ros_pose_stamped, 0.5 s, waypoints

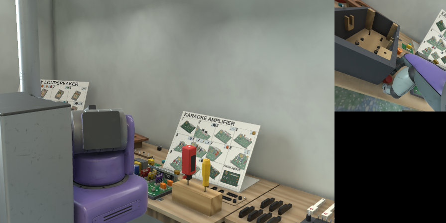R 459 581 24, 3 17 -98, 99 -17 0, 32, tips 15 24 122, 24 71 123, 7 71 122, -9 32 78, -18 32 70. Base. Camera -525 -779 646, 72 67 -21, 68 -73 3
pose: {position: {x: 0.4591, y: 0.5810, z: 0.0241}, orientation: {x: -0.761, y: -0.643, z: -0.065, w: 0.058}}
gripper: {position: 0.0320}
thumb: {thumb_x: 0.0148, thumb_y: 0.0240, thumb_z: 0.1218}
index: {index_x: 0.0241, index_y: 0.0708, index_z: 0.1228}
middle: {middle_x: 0.0065, middle_y: 0.0712, middle_z: 0.1224}
ring: {ring_x: -0.0089, ring_y: 0.0317, ring_z: 0.0782}
little: {little_x: -0.0181, little_y: 0.0323, little_z: 0.0697}
base: {forward: 0.0000, left: 0.0000, turn_left: 0.000}

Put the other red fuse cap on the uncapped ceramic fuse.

pose: {position: {x: 0.4589, y: 0.5806, z: 0.0212}, orientation: {x: -0.761, y: -0.642, z: -0.065, w: 0.058}}
gripper: {position: 0.0234}
thumb: {thumb_x: 0.0148, thumb_y: 0.0290, thumb_z: 0.1218}
index: {index_x: 0.0241, index_y: 0.0668, index_z: 0.1228}
middle: {middle_x: 0.0065, middle_y: 0.0672, middle_z: 0.1224}
ring: {ring_x: -0.0090, ring_y: 0.0315, ring_z: 0.0776}
little: {little_x: -0.0178, little_y: 0.0323, little_z: 0.0698}
base: {forward: 0.0000, left: -0.0001, turn_left: 0.000}
